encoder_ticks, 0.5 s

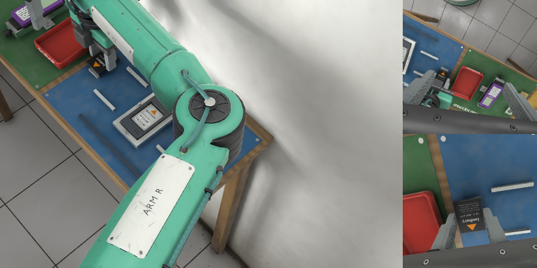R joints 87 1 -94 67 -92 85 82, 644 88 31, 0 0 -100, -28 -96 0, 42. L joints 106 42 -88 108 105 -98 67, 532 176 232, 0 0 -100, 0 100 0, 110. Torso joints 543. Camera 122 -379 919, 46 19 -87, 48 -87 6
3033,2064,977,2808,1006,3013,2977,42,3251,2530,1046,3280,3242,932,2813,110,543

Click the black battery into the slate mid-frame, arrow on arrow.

3050,2120,983,2889,1013,3023,2637,37,3251,2530,1046,3280,3242,932,2813,110,543
